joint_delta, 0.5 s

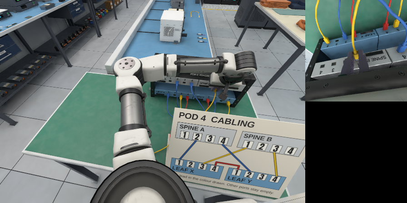R joints -5 95 84 109 -71 -91 -82, 637 -391 154, 41 -15 -90, 35 94 0, 13. Torso joints 690. Base. Head -10 50. Camera 246 -13 597, 63 -11 -77, -18 -98 0

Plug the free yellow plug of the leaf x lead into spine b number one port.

R503497502473507508521487
